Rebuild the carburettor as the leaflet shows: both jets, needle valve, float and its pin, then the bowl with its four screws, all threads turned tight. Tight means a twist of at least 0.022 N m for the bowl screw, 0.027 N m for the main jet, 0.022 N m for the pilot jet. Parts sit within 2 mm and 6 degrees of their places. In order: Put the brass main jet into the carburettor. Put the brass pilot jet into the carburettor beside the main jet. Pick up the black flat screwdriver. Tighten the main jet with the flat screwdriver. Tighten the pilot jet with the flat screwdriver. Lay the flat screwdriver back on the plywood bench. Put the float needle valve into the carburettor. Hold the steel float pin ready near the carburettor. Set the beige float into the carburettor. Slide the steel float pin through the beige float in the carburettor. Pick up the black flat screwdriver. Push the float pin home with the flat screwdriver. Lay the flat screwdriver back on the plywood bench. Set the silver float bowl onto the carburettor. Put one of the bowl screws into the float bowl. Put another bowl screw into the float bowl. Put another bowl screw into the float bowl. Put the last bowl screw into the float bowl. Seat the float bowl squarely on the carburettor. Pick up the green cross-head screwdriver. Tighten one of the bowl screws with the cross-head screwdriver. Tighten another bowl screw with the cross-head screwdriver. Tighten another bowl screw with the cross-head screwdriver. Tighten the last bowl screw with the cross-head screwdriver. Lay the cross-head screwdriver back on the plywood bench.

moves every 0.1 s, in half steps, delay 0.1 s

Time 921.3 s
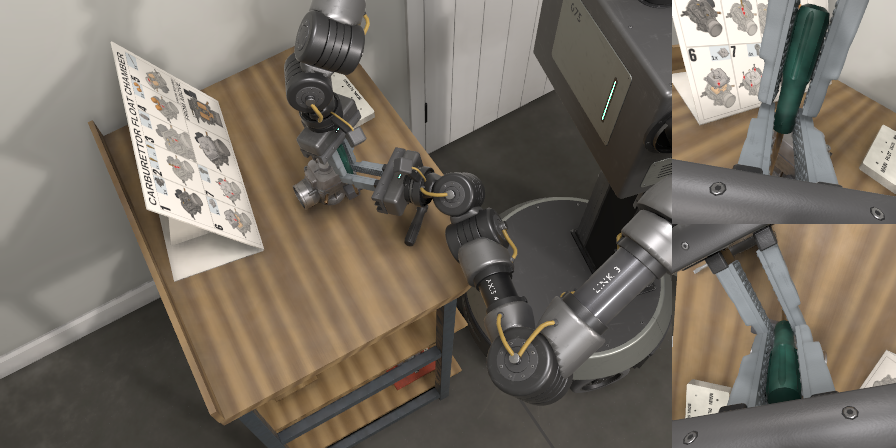C560 R473752422516598493442503418021e492666482 L472756422411519541541499591017e540748326

hold
hold
hold
R498488502
R495466503
R491444504
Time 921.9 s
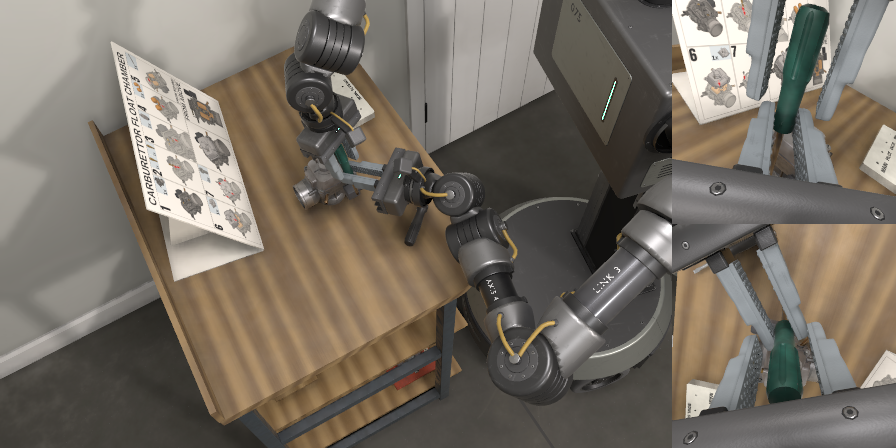C560 R473750422516598493442503418038e492664482 L472756422411519541541499591017e540748326

R489426504 L502498500
R489426504
R489434504
R493458503
R498480502
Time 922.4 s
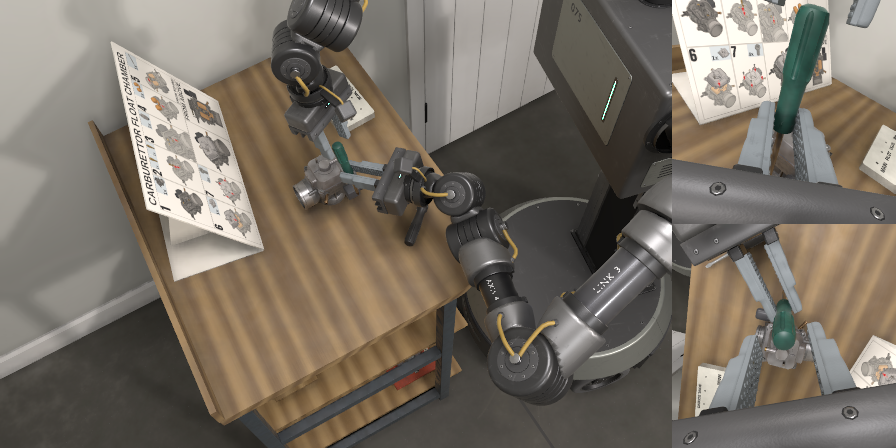C560 R470734423516598493442503418038e498656481 L472756422411519541541499591017e540748326

R500496502
hold
hold
L510514490503500484500
L520528479504498468500e484410465
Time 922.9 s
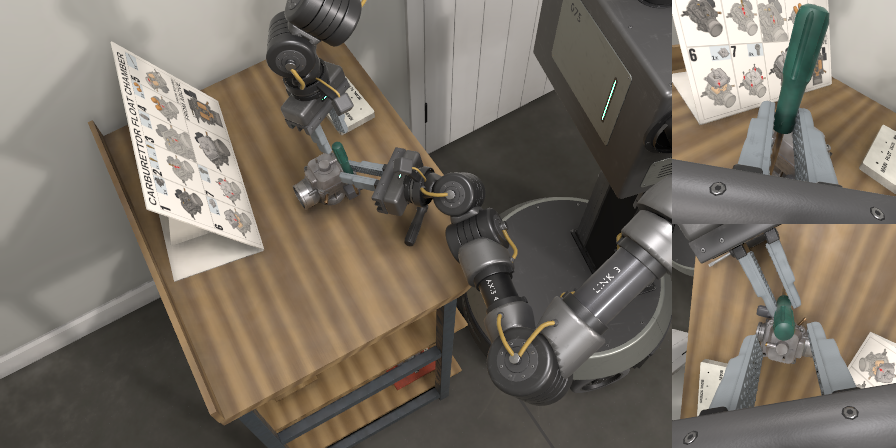C560 R470733423516598493442503418038e498655481 L472756422411519541541499591017e540748326

L526534468505494458500
L526536466504490456500e467372482
L527538464504490456500
L525538464502488456500
L532544457501484447500
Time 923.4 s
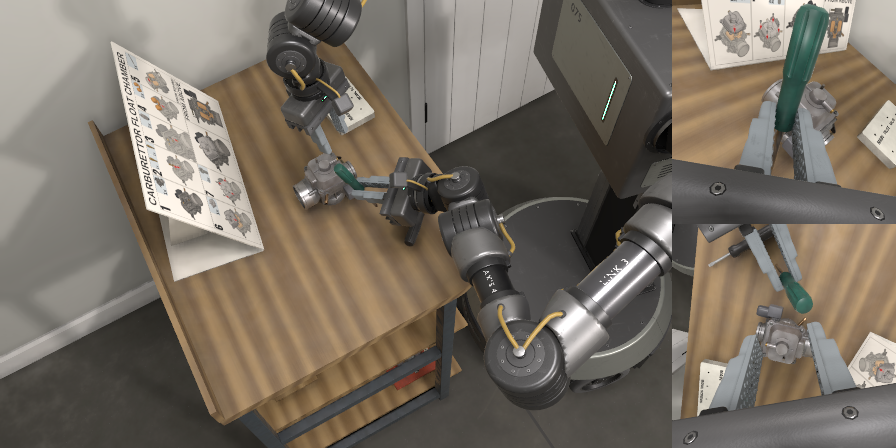C560 R470733423516598493442503418038e498655481 L477763416418543538534483592015e535725320

L537548450501480439500
L545556439498472431500
L550560434497466426500
L555560431493462426500
L559558431491460425500
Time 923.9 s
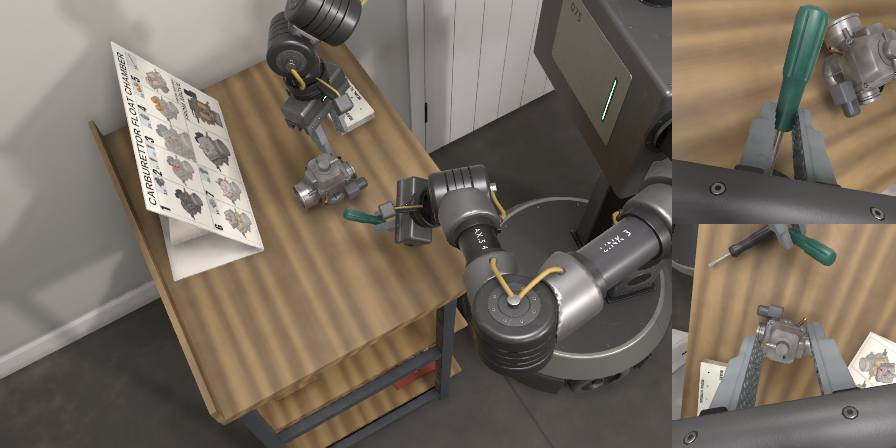C560 R470733423516598493442503418038e498655481 L488777402447581524500472596015e529700326

L559556433486458428500
L558552437484458432500e480488535
L550550448482464444500
L538552460485472459500
L525556476490484476500
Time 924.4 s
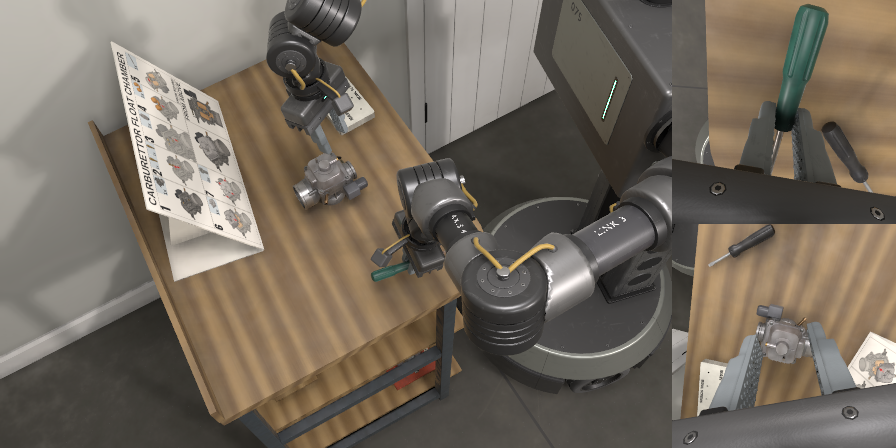C560 R470733423516598493442503418038e498655481 L500789388489599504461492592015e526697332

L512558490496492489500
L505552497
L500536500
L500520502
L500508502
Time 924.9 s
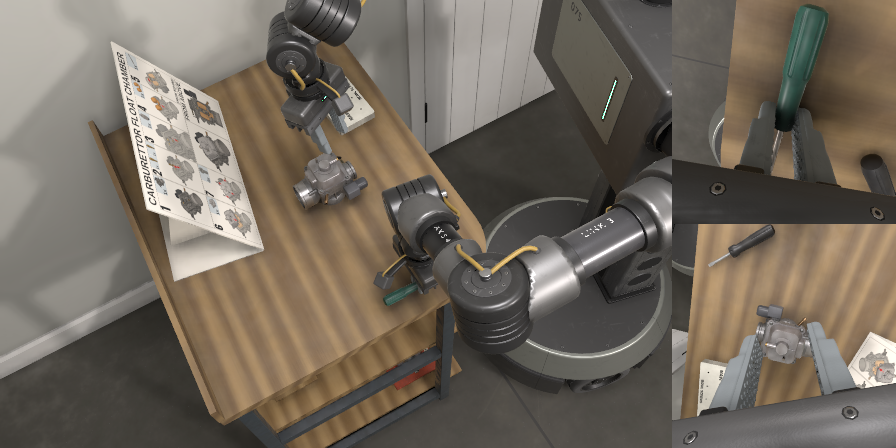C560 R470733423516598493442503418038e498655481 L503801384500600499454500589015e524706334

L500508502500500500518
hold
hold
hold
hold
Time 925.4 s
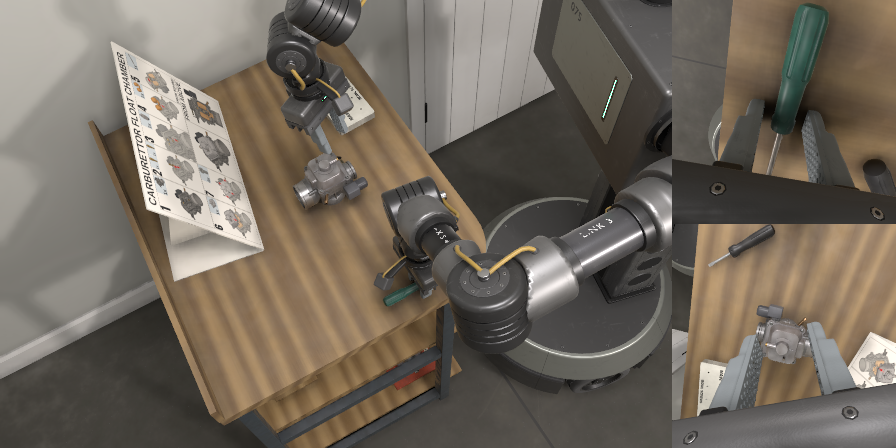C560 R470733423516598493442503418038e498655481 L503802384500600499454501589033e524707335

hold
hold
R497512506504518501540 L500478500
R494524511506538499540 L502456500
R491540519510558500540 L507438495e507444493
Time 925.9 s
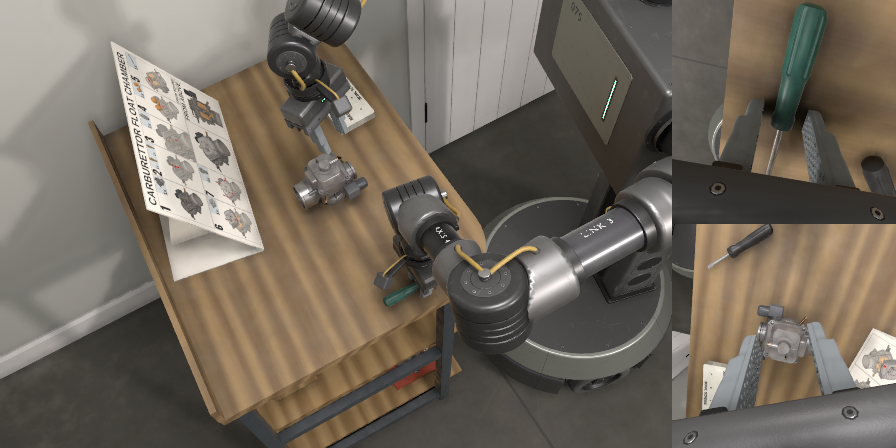C560 R470735424515599493434505425048e497657482 L503799384500600500454500589033e524704334

R488548522512572500535 L516432491e514420488
R485556526514582502500 L530424481e524418480
R485556528514586502500 L543420475e534430470
R485554526511586504500e475538524 L548416472e539432462
R488556524511586504500e480530519 L548420472e546418472
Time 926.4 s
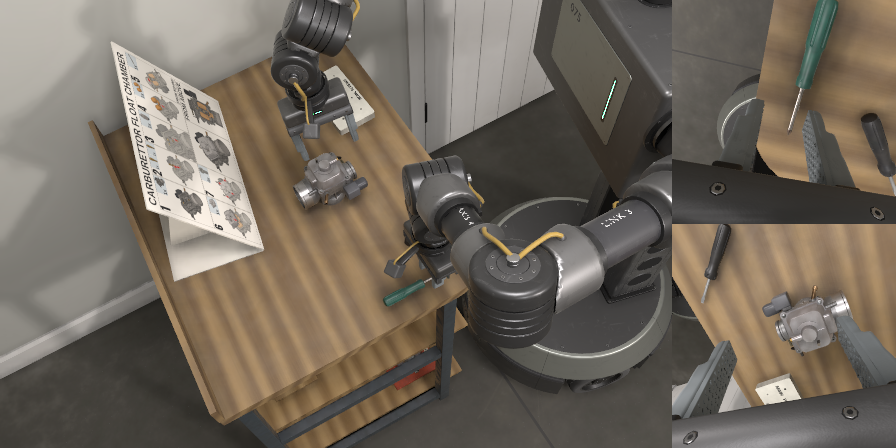C560 R466748430510599495402509484083e490667487 L510780380499600499454500589033e530687328

R485558526511586504500e480532519 L539432476e542424479
R485556528509586504500e478540518 L529452483e533448486
R485558528508588503500e478546522 L518474491
R483558525507586505500e485534518 L507490497
R485556526507584505500e487528514
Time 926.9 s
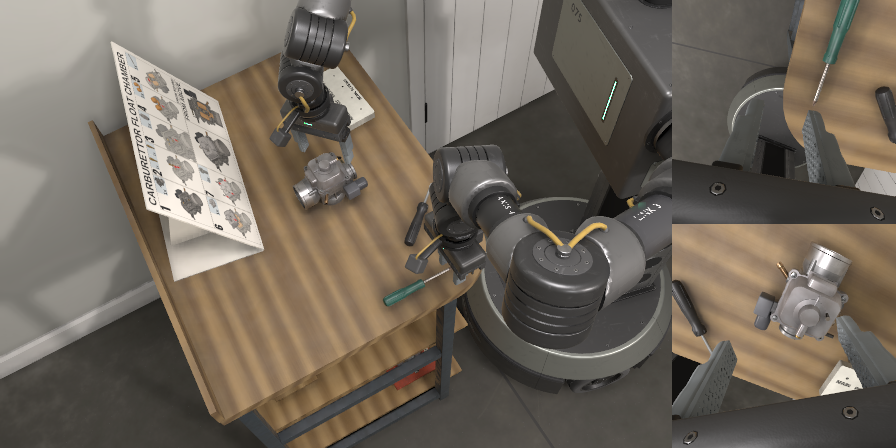C560 R463762436504600498416505555083e485676492 L517770376500600499454500589033e537675325

R488550524505580505500
R490540521503564505500
R493530515501548504500
R497516508502526502500
R500506502
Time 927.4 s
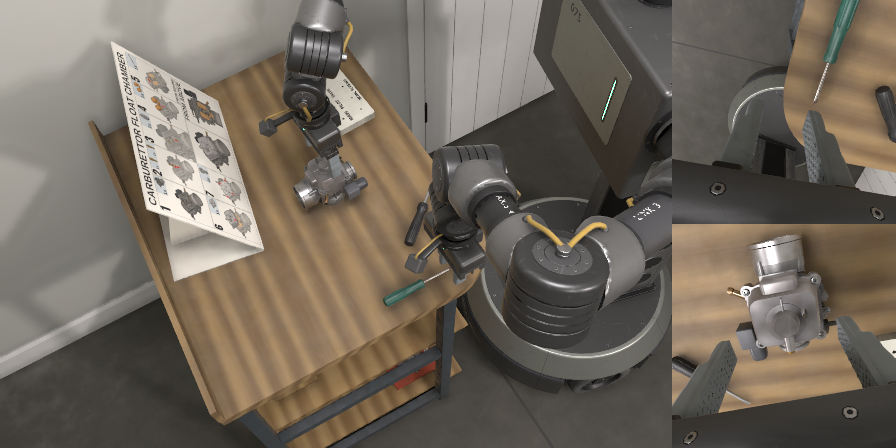C560 R460772441501600500452500588083e482682495 L517770376500600499454500589033e537675325

hold
hold
hold
R500516500
R498534500
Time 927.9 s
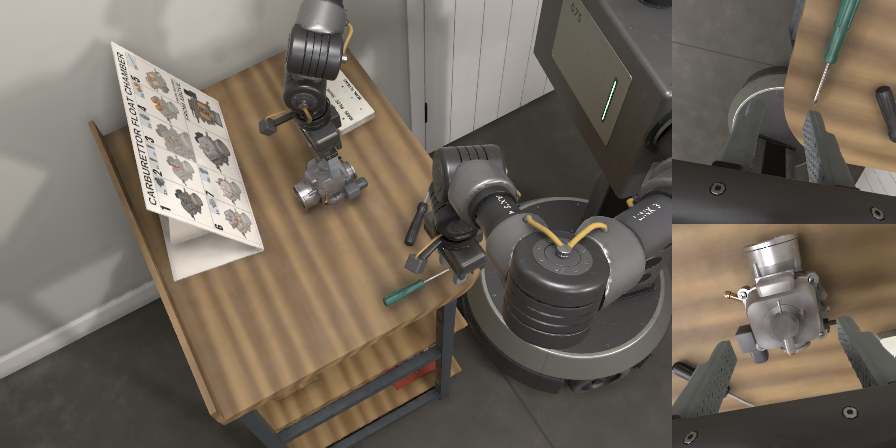C560 R460772441501600500453500588083e482683494 L517770376500600499454500589033e537675325

R498548500500498502500
R498548500
R500540502
R500530502
R500524500
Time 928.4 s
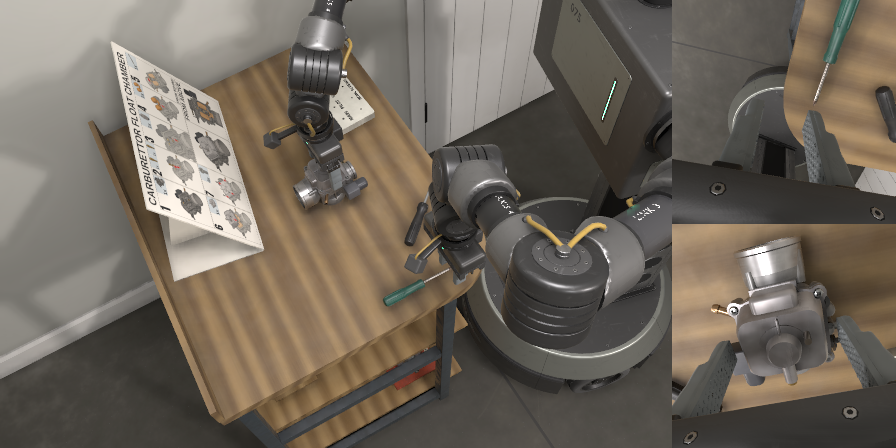C560 R460782441500600500452500588083e481690494 L517770376500600499454500589033e537675325

R500522500
hold
R500504500
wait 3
R500500500500500500497
hold
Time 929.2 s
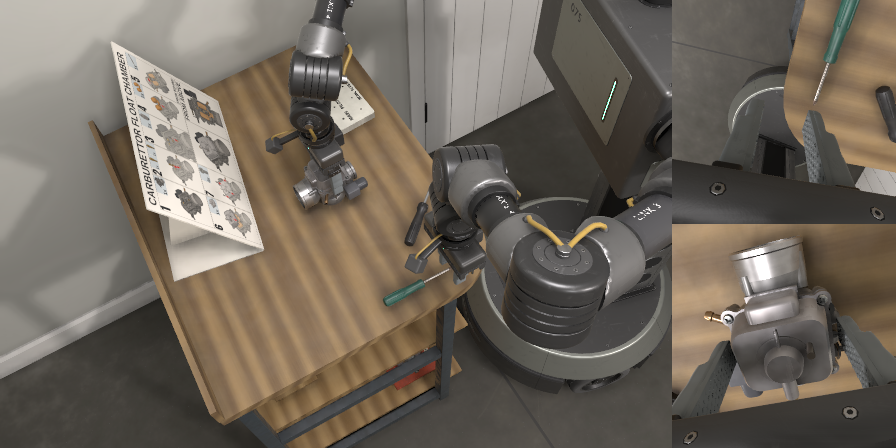C560 R460785441500600500452500588083e480692493 L517770376500600499454500589033e537675325

R500500500500500500496
hold
R500500500500500500497
hold
R502500500500500500497
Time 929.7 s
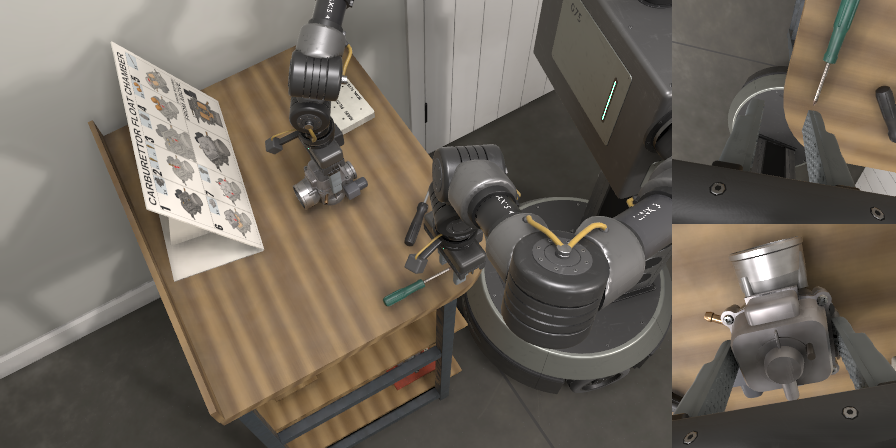C560 R460785441500600500452500588075e480692493 L517770376500600499454500589033e537675325

hold
R502498500500500500497
R500498500
hold
R500498500500500500496
R500498500500500500509
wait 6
R500498500500500500490
hold
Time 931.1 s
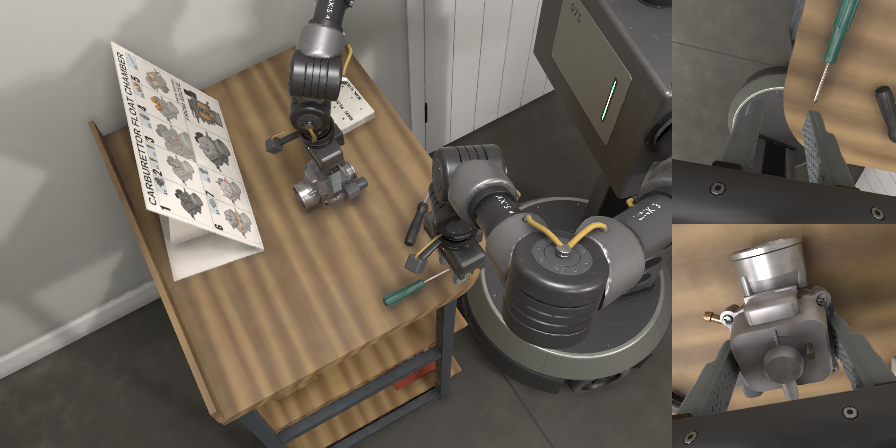C560 R460786441500600500452500588072e480692493 L517770376500600499454500589033e537675325

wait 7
R500496500
hold
hold
R502494500
R502490500
R506484501503500505500
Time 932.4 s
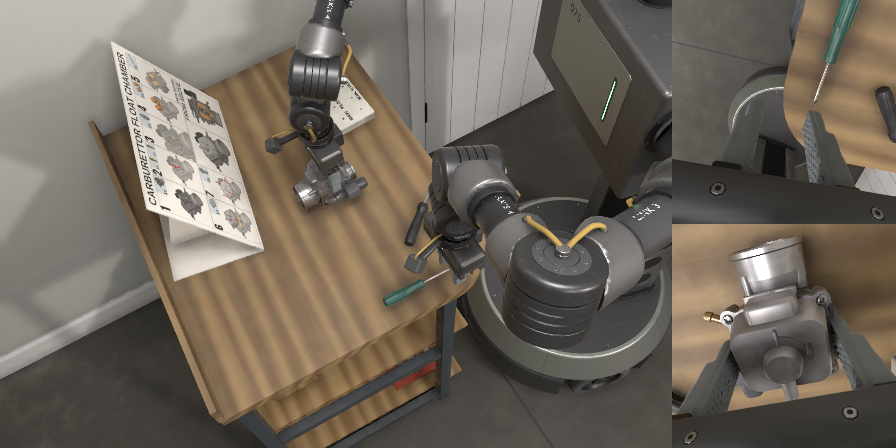C560 R460785441500600500452500588072e480692494 L517770376500600499454500589033e537675325

R509480504507500507500
R513480506510500510500
R513478508512500510500
R512480510514500513500e510472477
R506482511512500514500e512468476
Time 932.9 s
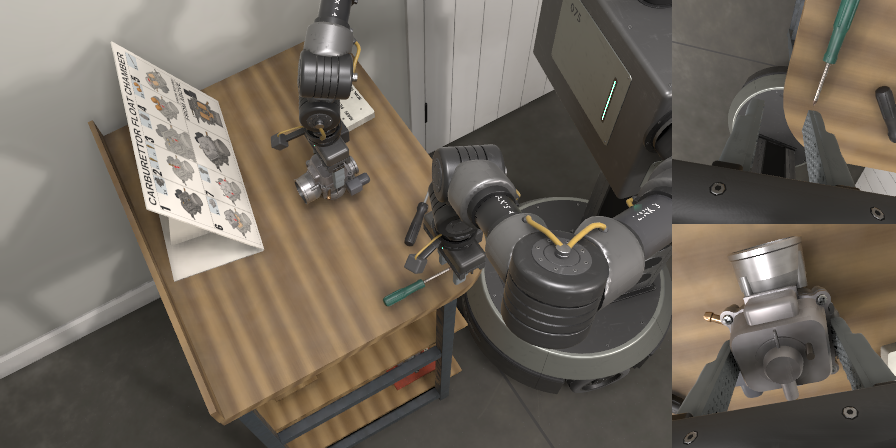C560 R462782442493599507452490587072e482687490 L517770376500600499454500589033e537675325

R504486509511500518500e515464472
R501486504509498520500e513472474
R500488500504498523500e509478483
R500490500498498524500e505486497
R500492500489498526500e503488509
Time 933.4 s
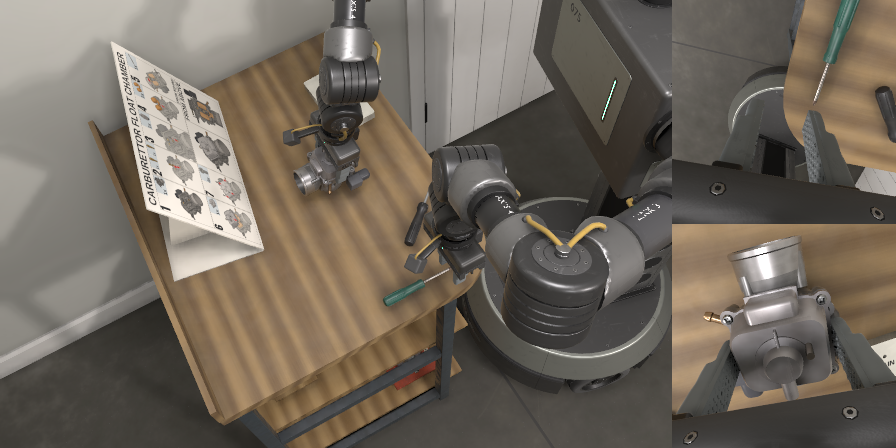C560 R462779443476596514454477586072e484681486 L517770376500600499454500589033e537675325

R500492500485496526500
R502492500482496523500
R502494498478496520500e488512545
R502494498473494513500
R502496500472494507500
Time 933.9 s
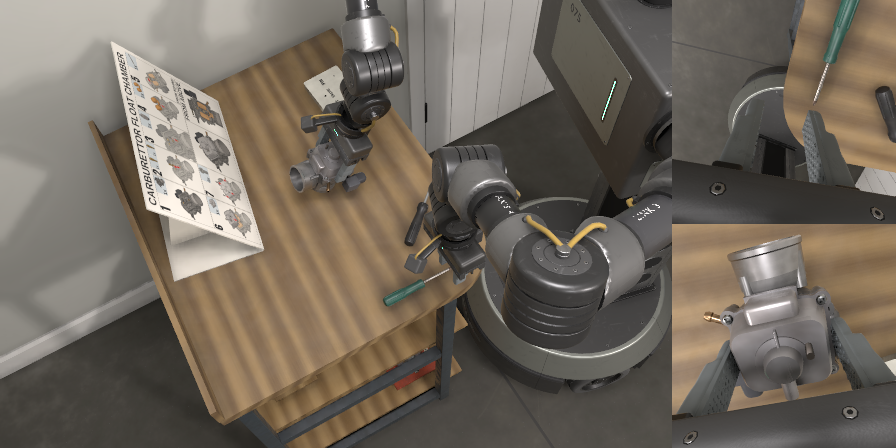C560 R462778443459591501456479588072e483681492 L517770376500600500454500589033e537675325

R502496500472494499500
R504498501475494491500
R502498500480494486500
R500498498489496484500
R500498498501498484500
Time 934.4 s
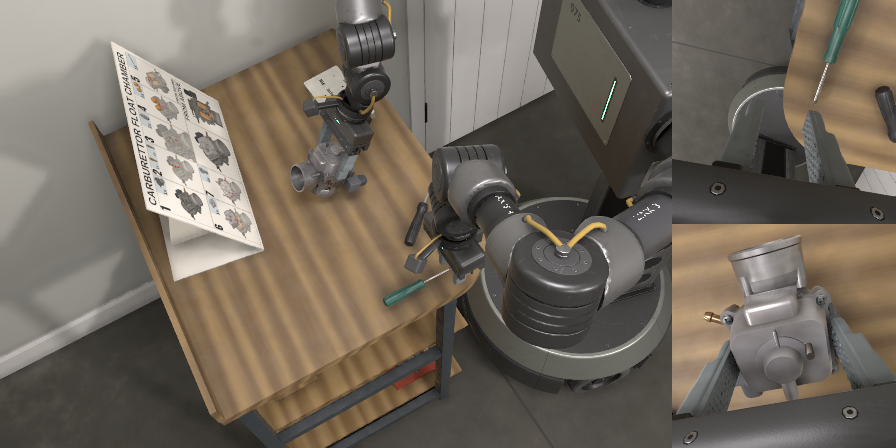C560 R463778443461590479452499588072e481686510 L517770376500600499454500589033e537675325

R500498498511500486500
R502500498518502489500
R502502500520502489500
R502502500518502489500
R500504502515502486500
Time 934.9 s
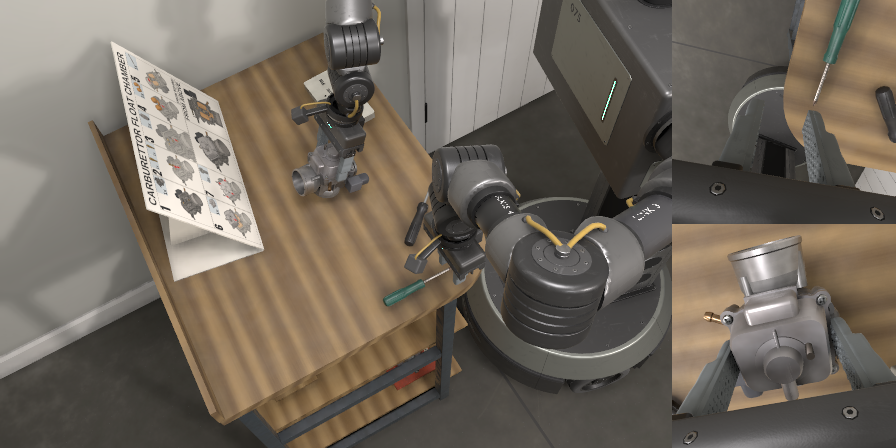C560 R463779443472595487452498588072e481685506 L517770376500600499454500589033e537675325

R502504500510502488500
R502504498508500487500
hold
hold
hold
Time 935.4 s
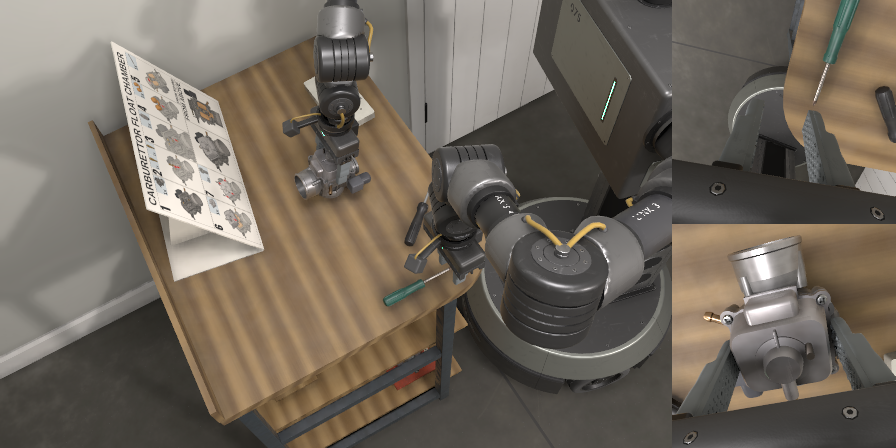C560 R463781443483598496452495588072e481686499 L517770376500600499454500589033e537675325

hold
R500496500500500498500
R500498498501500496500
R500500498501500494500
R501500496501500494500
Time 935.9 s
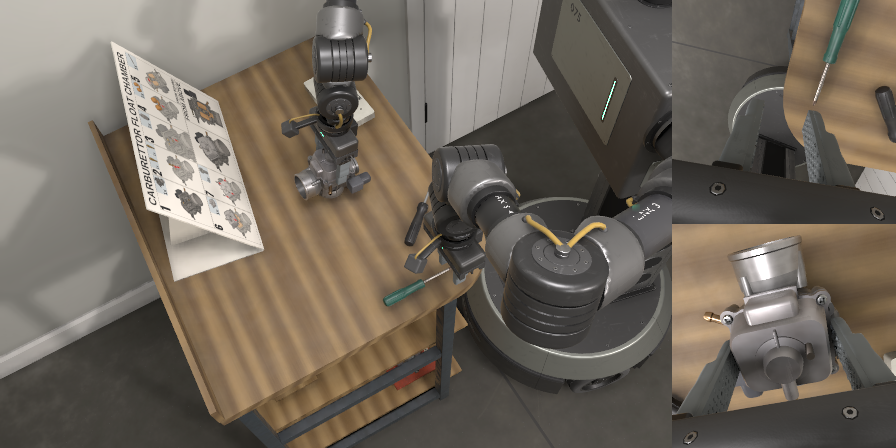C560 R463781443484599497452495588072e481686499 L517770376500600499454500589033e537675325

R499502496501500492500
R497502493501500492500
R495502495501500492500
R495502495501500494500
R494502497501500494500
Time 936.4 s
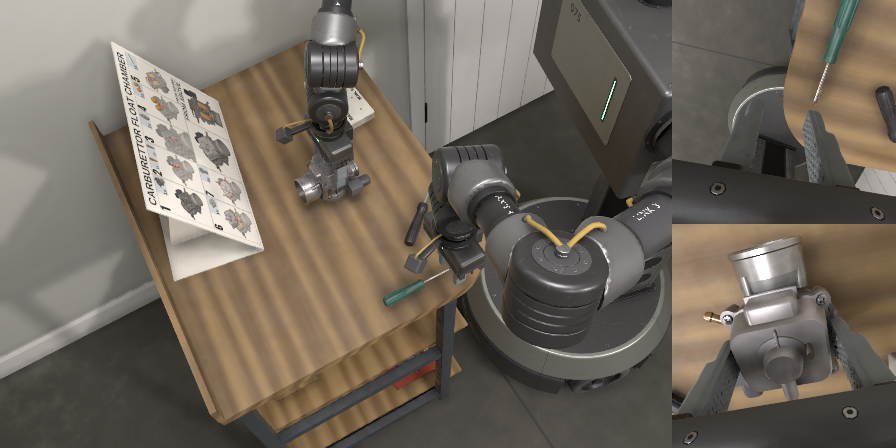C560 R462783441491600498452497588072e481687497 L517770376500600499454500589033e537675325

R496500497
hold
R502496498500500500500
hold
hold
